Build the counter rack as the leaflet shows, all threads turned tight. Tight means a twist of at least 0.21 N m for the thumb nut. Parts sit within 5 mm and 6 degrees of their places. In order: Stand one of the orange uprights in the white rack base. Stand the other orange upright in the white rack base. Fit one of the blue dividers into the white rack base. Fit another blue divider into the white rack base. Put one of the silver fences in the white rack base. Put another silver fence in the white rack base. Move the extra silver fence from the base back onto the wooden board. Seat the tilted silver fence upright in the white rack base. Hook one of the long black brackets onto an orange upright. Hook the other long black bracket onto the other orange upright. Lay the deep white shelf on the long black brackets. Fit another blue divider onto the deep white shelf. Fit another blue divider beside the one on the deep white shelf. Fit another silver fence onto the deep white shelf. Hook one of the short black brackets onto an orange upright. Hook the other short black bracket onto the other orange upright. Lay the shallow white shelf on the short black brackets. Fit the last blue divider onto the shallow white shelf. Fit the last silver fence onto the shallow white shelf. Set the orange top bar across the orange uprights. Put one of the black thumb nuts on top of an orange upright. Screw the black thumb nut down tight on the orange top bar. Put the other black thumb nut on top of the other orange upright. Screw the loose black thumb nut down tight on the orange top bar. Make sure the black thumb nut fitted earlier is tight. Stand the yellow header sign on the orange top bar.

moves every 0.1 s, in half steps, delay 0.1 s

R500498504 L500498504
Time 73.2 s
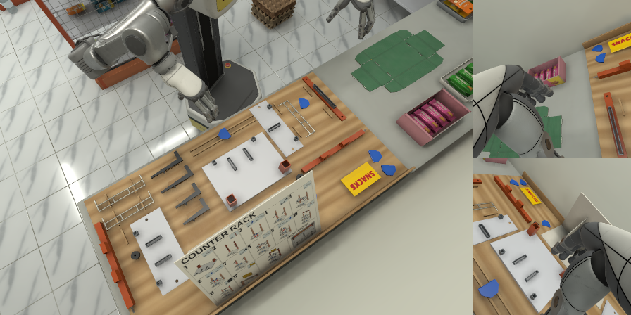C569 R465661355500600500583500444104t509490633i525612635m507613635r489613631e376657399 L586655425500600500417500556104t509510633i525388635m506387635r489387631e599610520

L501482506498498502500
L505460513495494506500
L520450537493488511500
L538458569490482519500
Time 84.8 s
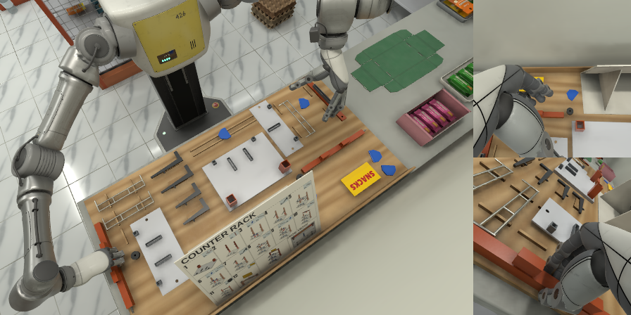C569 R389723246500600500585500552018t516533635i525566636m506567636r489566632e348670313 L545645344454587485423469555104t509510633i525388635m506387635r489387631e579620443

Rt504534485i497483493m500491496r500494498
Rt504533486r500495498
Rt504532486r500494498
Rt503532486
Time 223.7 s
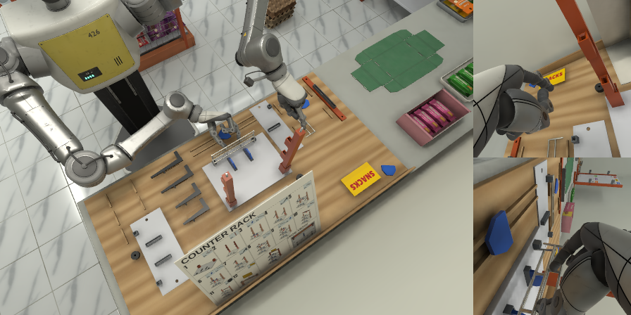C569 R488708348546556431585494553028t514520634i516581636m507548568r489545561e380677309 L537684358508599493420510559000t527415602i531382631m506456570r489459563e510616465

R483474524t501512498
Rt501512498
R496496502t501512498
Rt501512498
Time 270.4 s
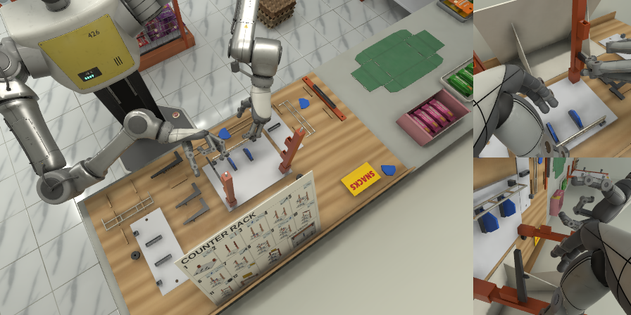C569 R474681315550550429583497556090t510495634i523607637m504596635r489543571e357687300 L499681348455589498464484592058t513486634i526413635m507412636r489456571e505597453

Rm502511500
hold
R491492507502502498500t501504500i500497500m500493500
R483482522504506498500t501507501i500493501m500488500
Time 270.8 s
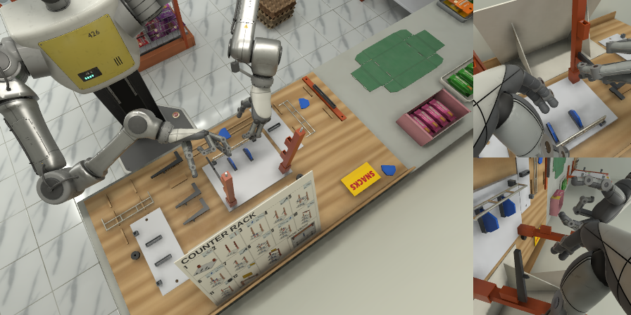C569 R474681315550550429583497556104t509490633i526612635m507611635r489543571e357687300 L499681348455589498464484592058t513486634i526413635m507412636r489456571e505597453

R476474533510512497500t502510500i500491500m500489500
R473470539515522496500t502510500i500495499m500491500
R471468539519528494500t502510500i500497498m500491500
R469466541523530493500t502510500i500496499m500489500
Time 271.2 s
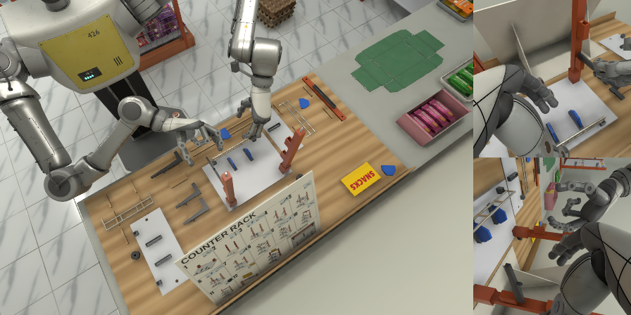C569 R469676322543555429588490546080t511503634i525601636m507597635r489543571e361689303 L499681348455589498464484592058t513486634i526413635m507412636r489456571e505597453

R467464539523532493500t501505500i500493499m500495500e545496525
R464464536523532493500t501505500i500490500m500496500e542468507
R460462534523532495500t501504500i500495500e537450494
R457462527523532495500t501504500i500495500e533442490
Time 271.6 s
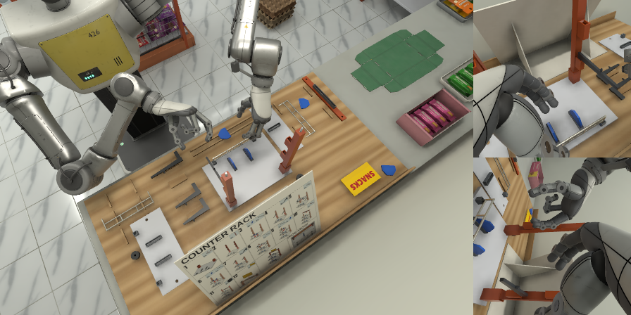C569 R463671329532564430595480525066t512510634i525594635m507589635r489543571e369688308 L499681348455589498464484592058t513486634i526413635m507412636r489456571e505597453

R453468523523532495500t500503500i500498500m500498500e526444487
R450480518523532495500t500510500i500494500m500494499r500501498e516452486
R448498514523532493500t500501500i500498500m500499500r500500501e507464489
R452520515523532493500m500502500r500500501e493438469
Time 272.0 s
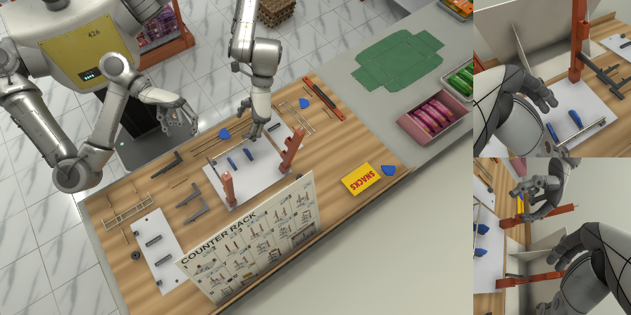C569 R452665334519576437596473496052t513518634i525587635m507585635r489544570e374678305 L499681348455589498464484592058t513486634i526413635m507412636r489456571e505597453

R460536512523532495500e484394450
R465544506523532495500e481380452
R469548505525532495500e489402471
R471550505527532495500e492434483
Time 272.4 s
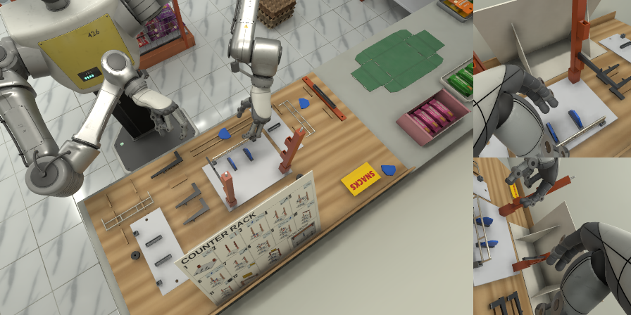C569 R444674336510584447591470470057t513515634i525588635m507588635r489543571e372659297 L499681348455589498464484592058t513486634i526413635m507412636r489456571e505597453

R475550503525532495500e497452492
R477552503525532493500e500472498
R479554504525530493500e496494498
R482554502525530493500e496508500
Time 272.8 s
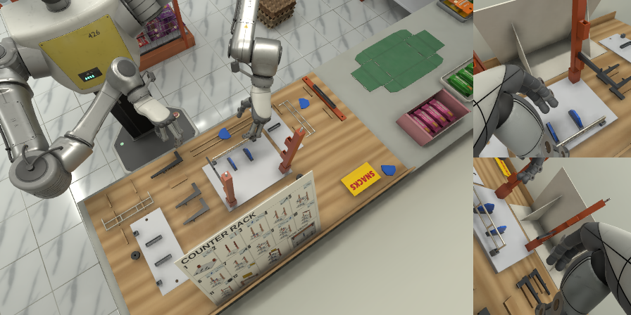C569 R439686338503592461579474445057t513515634i525588635m507588635r489543571e371648295 L499681348455589498464484592058t513486634i526413635m507412636r489456571e505597453

R486556500523532495500e498516500
R488556501523530495500e496516500
R490556499523530493500e494504497
R492556497523530493500e496494498
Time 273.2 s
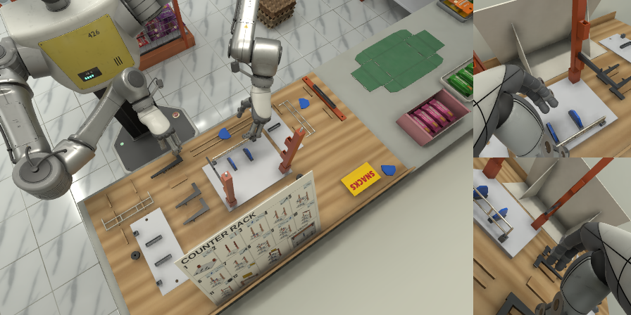C569 R436698338501597477564482425057t513515634i525588635m507588635r489543571e371651295 L500681348455589498464484592058t513486634i526413635m507412636r489456571e505597453

R494554497523528493500e496492498
R496546498519526494500e498492498
R496540498515520496500e500494500
R498534500508510497500e506486503
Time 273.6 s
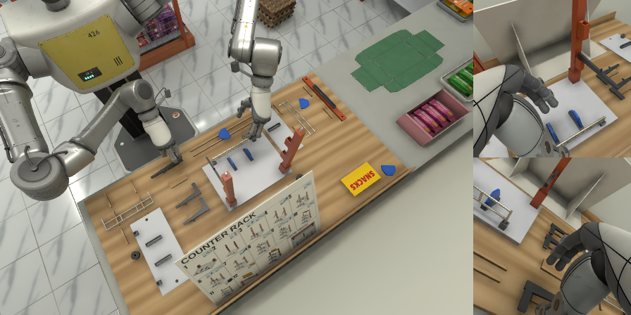C569 R436710338502600491546491412057t513515634i525588635m507588635r489543571e370650295 L499681348455589498464484592058t513486634i526413635m507412636r489456571e505597453

R498524498504504498500e506482503
hold
hold
hold
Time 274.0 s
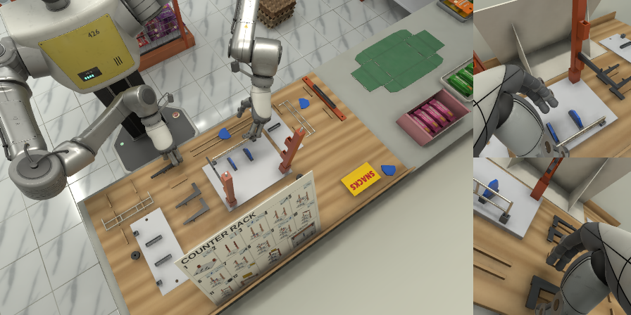C569 R436714338503600494543494410057t513515634i525588635m507588635r489543571e371647295 L499681348455589498464484592058t513486634i526413635m507412636r489456571e505597453

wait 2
R498514502
R498530502498500498500
R496536502
R496536502
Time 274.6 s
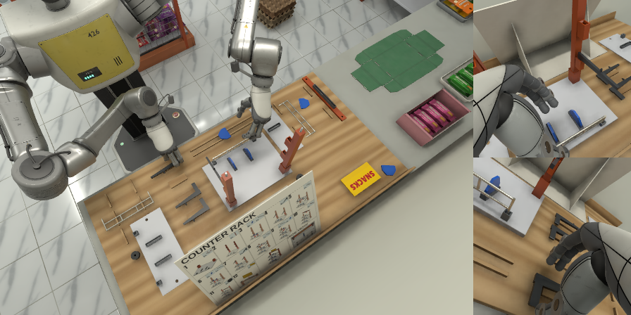C569 R436717338503600494543493410057t513515634i525588635m507588635r489543571e371650295 L499681348455589498464484592058t513486634i526413635m507412636r489456571e505597453

R498528502
R498518502
hold
hold
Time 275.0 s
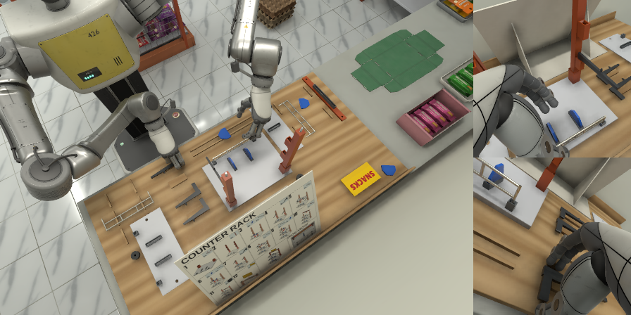C569 R436723338503600494543493410057t513514634i525588635m507588635r489543571e371654296 L499681348455589498464484592058t513486634i526413635m507412636r489456571e505597453

R498500500
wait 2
Ri500498500m500498500
Ri500495500m500495500
hold
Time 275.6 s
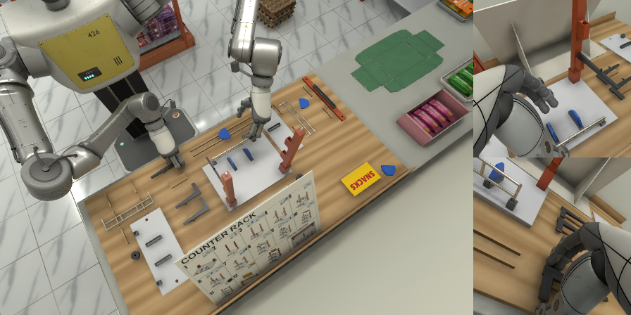C569 R436724338503600494543493410056t513514634i525587635m507587635r489543571e371654296 L499681348455589498464484592058t513486634i526413635m507412636r489456571e505597453

Ri500495500m500495500
Ri500495500m500495500
Ri500495500m500501500
Ri500495500m500501500
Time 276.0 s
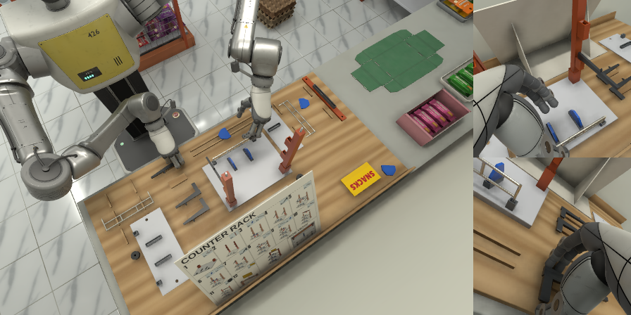C569 R436724338503600494543493410052t513514634i525581635m507583635r489543571e371654296 L499681348455589498464484592058t513486634i526413635m507412636r489456571e505597453

Ri500495500
Ri500495500
Rt501508500i500498499m500496499r500500499
Rt501516498i499495498m500493498r500500497
Rt502523497i499492498m500490498
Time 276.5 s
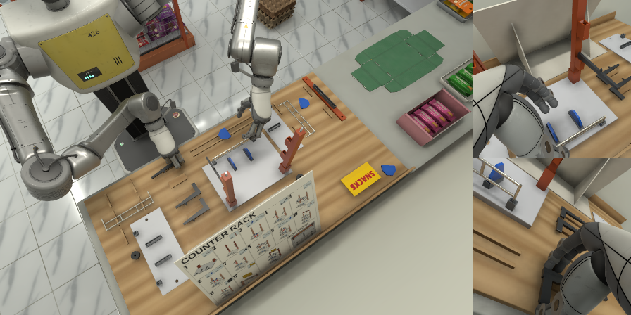C569 R436724338503600494543493410050t513514634i526576636m507583635r489543571e371654296 L499681348455589498464484592058t513486634i526413635m507412636r489456571e505597453

Rt502522496m499492498r500500497
Rt502523496i499491498m499491498r500500497
Rt502523496r500500497
Rt502522496m500493499r500500497
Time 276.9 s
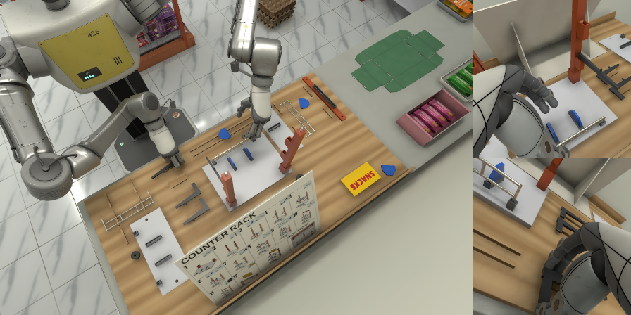C569 R436723339504600493543493410047t513515634i525576635m507581634r489543567e371654296 L499681348455589498464484592058t513486634i526413635m507412636r489456571e505597453

Rt502523496r500501497
Rt502523496r500501497
R498498500500500500500t502523496r500501497e502494500 L496494500t500498500i500502500m499502500
R500480500494500501500t501523496e513476506 L492472499502502500500t501495500i500505500m499506500e502508504
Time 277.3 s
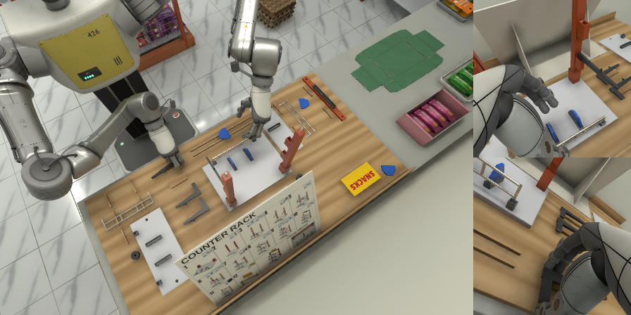C569 R436723339504600493543492410047t513515634i525576635m507581634r489544564e371654296 L499681348455589498464484592058t513486634i526413635m507412636r489456571e505597453

R500458498486498502500t501522496r500501498e529444511 L486448498506504501500t501492500i500508500m500509499e502504504
R505440491475498503500t501521497i499490498e544406523 L467430492514510502500t502490500i500510500m500511499e496484483
R510434483467496504500t501520497i499489498r500502499e554382536 L441422485520514502500t502490500i500511500m500507500e489464456
R518434470463496504500t501520497e555374549 L424424479524518503500t501492500i500505500m500505500e483456440
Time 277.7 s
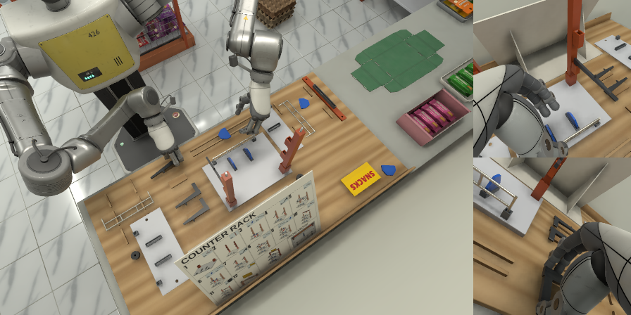C569 R436717337502599484544484412045t513517634i525577635m507581635r489545561e377643298 L497673347454589503467479592042t514479634i526420636m507421635r489456571e505596454

R523438460461496504500t501520497e548376558 L416426476526518503500t500498500i500504500m500504500e480454429
R525442459461496506500t501520496e545386567 L411432472526518503500t500498500i500502500e475454419
R525444457461496506500t501520496e538400571 L409438465526520503500t500498499i500504499e470456408
R526448453461496504500t501520496e530432558 L411450450526520503500t500500501i500501500e466464389
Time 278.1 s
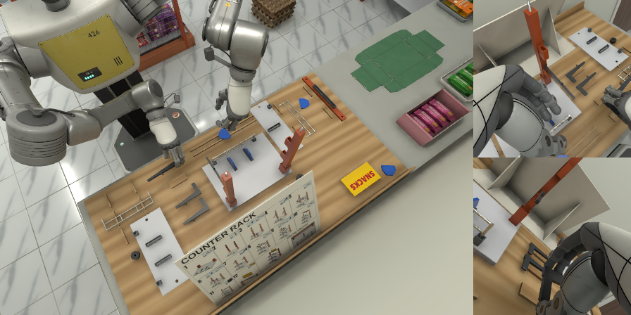C569 R441704328500590457548462421045t513518634i526577635m507581635r489547560e387617310 L480657343454585525479462590029t515472634i526427636m507427635r489456571e501586441

R526452451463496504500t501520496e521462543 L417462432524518503500t500499500i500501500e462476371
R526462449465498504500t501520496e519480530 L432484412526518503500t500493499i500503500m500504499r500500499e458494354
R526470451467498504500t500520496e517492526 L445502401526518503500t500499500i500499500m500500501r500501500e454516342
R521480460475498503500t500520496e512498515 L459518397524518505500m500499500e448540339
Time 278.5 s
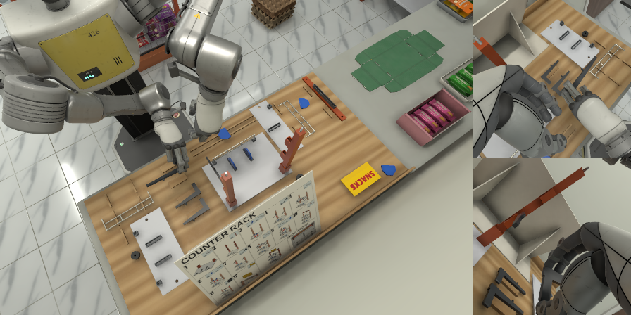C569 R446694318499578437551446433045t513518634i526577635m507581635r489547560e392607320 L465649333457579544490448585027t515471634i526429635m507428635r489456571e492580415

R515486472484496500500t500520496e505502507 L470526396522516504500i500498500r500500501
R506492485492498499500t500520496e502502502 L477530403520514502500
Rt500520496 L482534409516510500500
Rt500520496 L482540411508506501500
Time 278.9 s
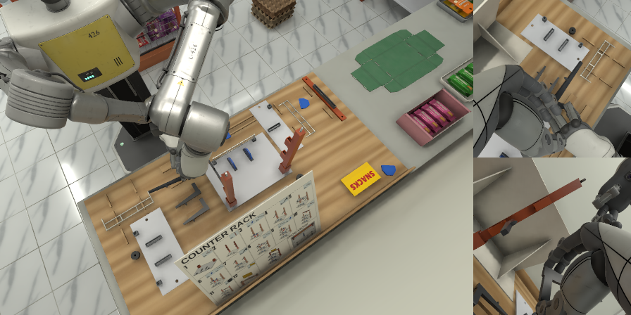C569 R451690309499567425553437443045t513518634i526577635m507581635r489547560e394606323 L457654309463567564503432573026t515470634i526429635m507428635r489457571e480591383

R498498502t500520496 L482548411
Rt500520496 L476562429
Rt500520496 L469570452
Rt500520496 L471562491e490528485
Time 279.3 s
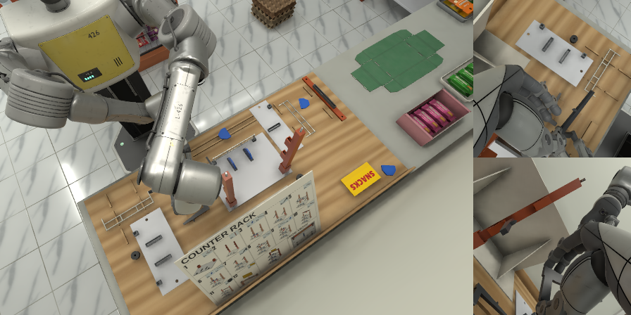C569 R451690309499566425553437443045t513518634i526577635m507581635r489547560e394606323 L453664291464564568506429570026t515471634i526429635m507428635r489456572e466608362

Rt500520497 L475548523
Rt500520497 L484532536
Rt500520496 L488522531
Rt500520496 L492510515
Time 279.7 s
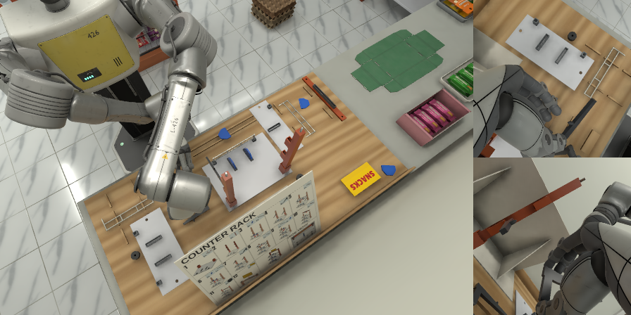C569 R451690309499567425553437443045t513518634i526577635m507581635r489547560e394606323 L448675291464564568506429570026t515471634i526429635m507428635r489456572e468609363

R498498500t500520496
Rt500520496
Rt500520496
Rt500520496
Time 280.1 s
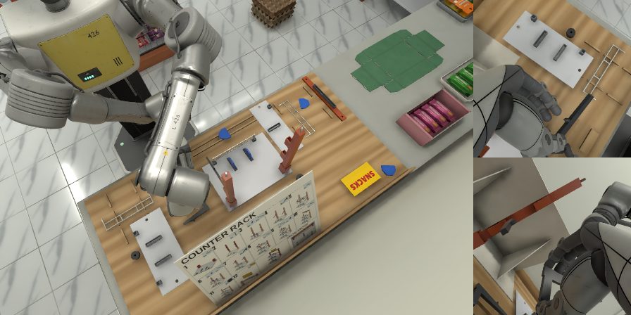C569 R451690309499567425553437443045t513518634i526577635m507581635r489547560e394606323 L447677294464564568506429570026t515471634i526429635m507428635r489456572e470608364

Rt500520496
Rt500520496 L500498504
Rt500520497
Rt500520497
Rt500520496
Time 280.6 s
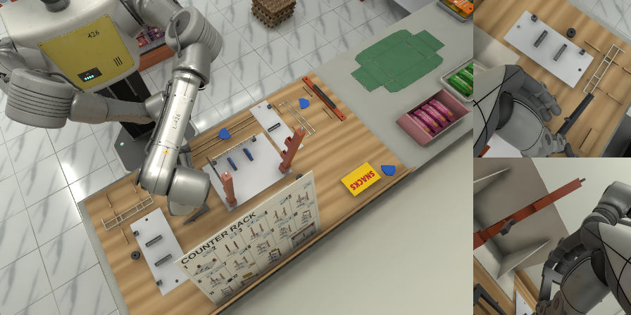C569 R451690309499567425553437443045t513518634i526577635m507581635r489547560e394606323 L447677294464565567506429571026t515471634i526429635m507428635r489456572e470608364

Rt500520496
Rt500520496
Rt500520496 L498504504502496498500
Rt500520496 L497514506507490495500
Rt499520496 L495520511507488493500
Rt499520497m500493499 L490520517507490493500
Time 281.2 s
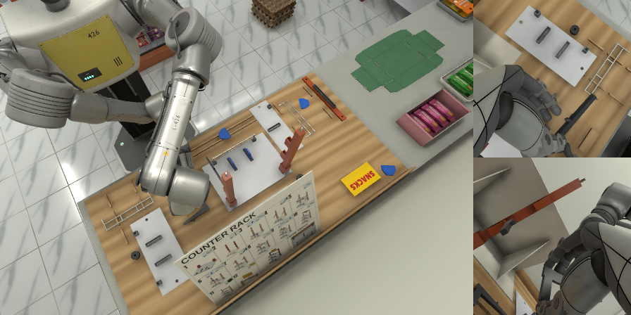C569 R451690309499567425553437443045t513518634i526577635m507581635r489547560e394606323 L447679295463563568501427569026t515471634i526429635m507428635r489456572e470608364

Rt499520497 L488516521504494496500
Rt499520496 L488514519e502498504
Rt499520496 L490510515
Rt499520496
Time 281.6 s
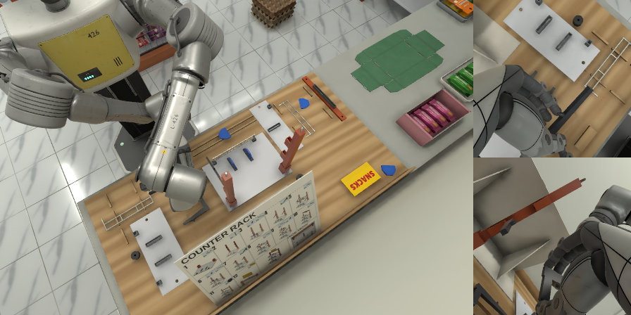C569 R451690309499567425553437443045t513518634i526577635m507581636r489547560e394606323 L445683298461562568497425567026t515471634i526429635m507428635r489456572e471607366

Rt499520496
Rt499520496
Rt499520496
Rt499520496
Rt499520496 Lt500497500i500501500m500501500
Rt499520496 Lt501494500i500504500m500504500
Rt499520496 Li500504500
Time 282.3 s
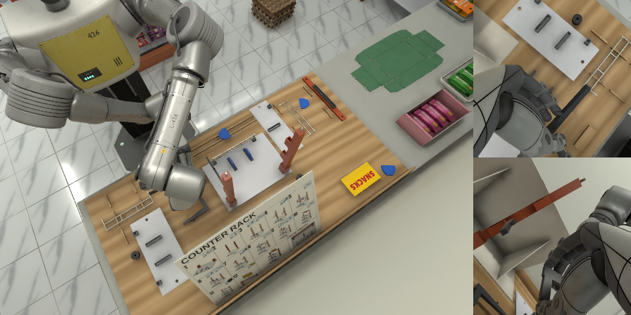C569 R451690309499567425553437443045t513518634i526577635m507581636r489547560e394606323 L445684299461562568497425567025t515469634i526429635m507428635r489456572e471606366

Rt499520496 Lt501495500i500505500m500504500
Rt499520496 Lt501496500i500505500m500504500
Rt499520496 Lt501496500i500505500m500504500
Rt499520496 Lt501496500i500505500m500504500
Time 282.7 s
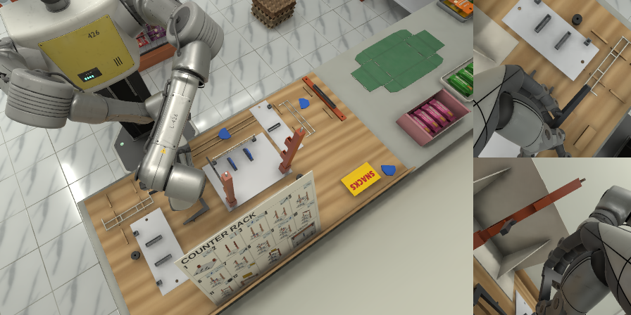C569 R451690309499567425553437443045t513518634i526577635m507581636r489547560e394606323 L445684299461562568497425567012t516463634i526435635m507434635r489456572e471606366

Rt499520496 Lt501496500i500505500m500504500
Rt499520496 Lt501496500i500505500m500504500
Rt499520496 Lt501496500i500506500m500504500
Rt499520496 Lt500501500i500500499m500504501
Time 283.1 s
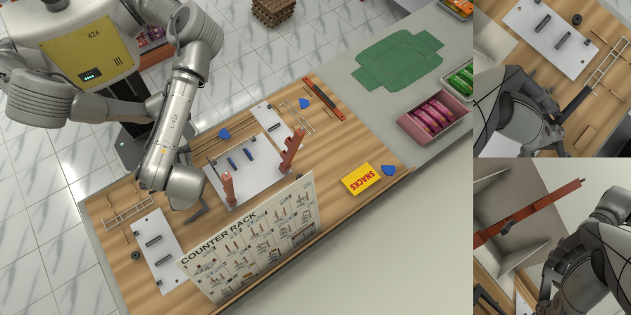C569 R451690309499567425553437443045t513518634i526577635m507581636r489547560e394606323 L445684299461562568497425567005t517460635i526440636m507438635r489456572e471606366

Rt499520496 Lm500505500
Rt499520496 Lt501497499i499503499m500500499
Rt499520496 Lt502483495i498510498m500505497r500500498
Rt499520496 Lt504471488i497515495m499510493r500500497
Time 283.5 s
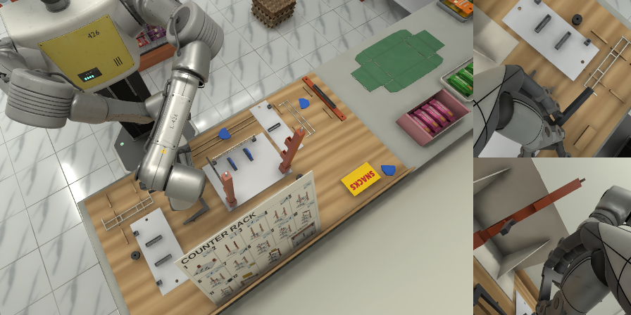C569 R451690309499567425553437443045t513518634i526577635m507581636r489547560e394606323 L445684299461562568497425567004t517460635i526441636m507440635r489456572e471606366

Rt499520496 Lt505464483i495519492m499515492r500500497
Rt499520496 Lt504466484r500500497
Rt499520496 Lt504467483r500500497
Rt499520496 Lt504466484i501519492r500500497
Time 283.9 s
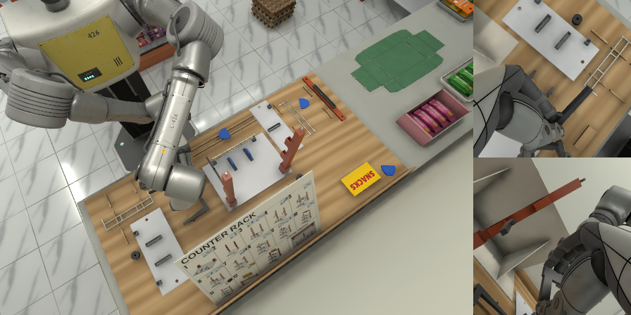C569 R451690309499567425553437443045t513518634i526577635m507581636r489547560e394606323 L445684299461562568497426567000t517458635i520443636m509442634r489456568e471606366

Rt499520496 Lt504466484r500500497
Rt499520496 Lt504466483r500499497
Rt499515497i499491498m500495498 Lt504466483i498517492r500499497
Rt500505500i500497500m500498500 L498498502t504466483r500499497
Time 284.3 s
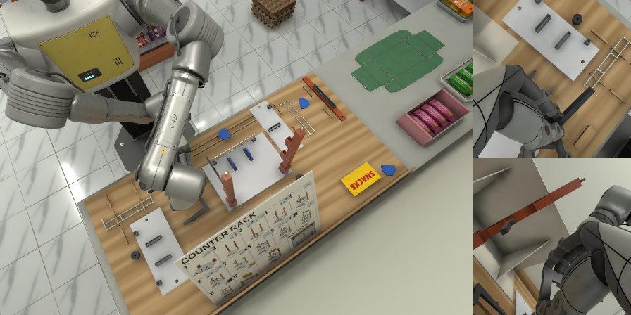C569 R451690309499567425553437443045t513518634i526577635m507581636r489547560e394606323 L445684299461562568497425567000t517458635i525443636m510442634r489456564e471606366

Rt500499500i500501500m500501500 Lt504466483
Lt504466483i493515493r500499498
Ri500501500m500501500 Lt504466484m495514492
Rt500500499i500502500m500501500 Lt504466484m495516491r499498499
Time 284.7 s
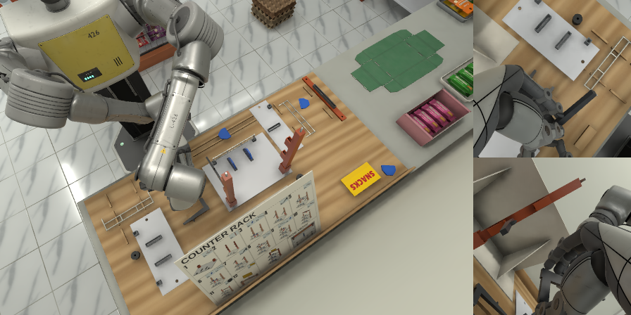C569 R451690309499567425553437443049t513516634i526578635m508582636r489547560e394606323 L445684299462562568497425567000t517458634i528443636m510441635r489455561e471606366

Rt500498500i500503500m500503500 Lt504467484i494517492
Rt499495500i500508500m500506500r500499503 Lt504467484i495519491m502513493
Rt499497501m499505500r500499505 Lt504467484i496521491m502512494
Rt500499500r500499506 Lt504467484
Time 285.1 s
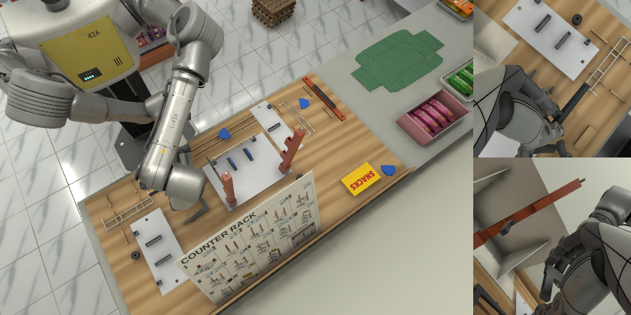C569 R451690309499566425553437443054t513514634i526582636m508585636r489547561e394606323 L445684299461562568497425567000t517457634i525441636m504443634r488453560e471606366

Rt500502500m499500500r500499506 Lt504468484i493519491
Rr500499505 Lt503469485i498524489m500513493
Rr500498504 Lt503470485
Lt503469485i496523489
